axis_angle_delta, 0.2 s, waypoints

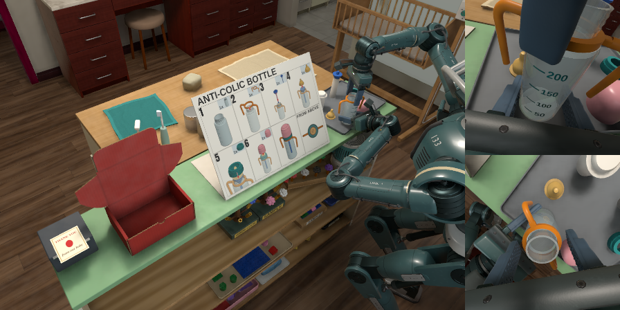R 432 -163 122, 1 0 -100, 65 -76 0, 65. L 435 -166 28, 83 -41 -38, -44 -90 1, 52. Base. Camera 210 1079 928, 38 -62 -69, -85 -53 0

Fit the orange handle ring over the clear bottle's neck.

right position: 0.0 0.0 0.5; rotation: -0.90 0.32 -0.30 0.1
left position: 0.0 0.0 -0.1; rotation: 0.27 0.96 0.03 0.4; gripper: 4.2
base: 0.0 0.0 0.0
